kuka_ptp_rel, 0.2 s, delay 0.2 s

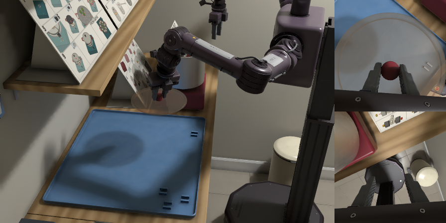R joints 146 37 -125 115 -75 40 -12, 424 -169 285, 0 0 -100, -15 -99 0, 52. L joints 126 79 -111 94 -84 18 -116, 499 416 239, 28 -25 -93, -68 -73 -1, 31. Torso joints 754. Base. Camera 8 1687 1008, 29 -80 -52, -94 -34 1

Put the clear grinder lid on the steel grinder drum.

R: PTP_REL {A1 -0.19, A2 -0.02, A3 -0.01, A4 0.08, A5 0.15, A6 -0.20, A7 0.16}
L: PTP_REL {A1 3.81, A2 -4.44, A3 -0.49, A4 2.84, A5 -0.22, A6 4.83, A7 1.33}
L: GRIP(0.0)
SET_torso({t1 1.5})
